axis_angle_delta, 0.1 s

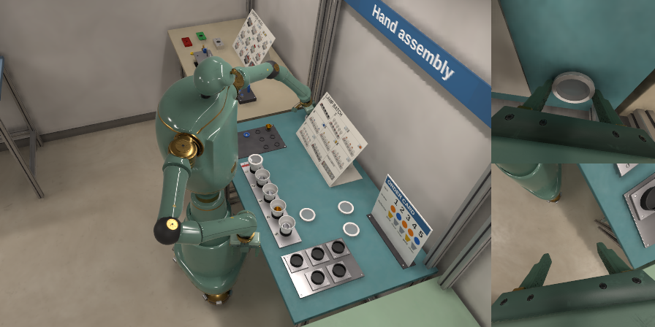R 330 -357 155, -1 0 -100, 96 30 -1, 85. L 362 706 18, 29 19 -94, -56 83 0, 74. Base. Camera 592 -1125 1547, -22 64 -73, 94 34 2

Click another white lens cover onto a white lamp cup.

right position: 0.0 0.0 0.0
left position: 0.0 0.0 0.2; gripper: 6.8
base: 0.0 0.0 0.0
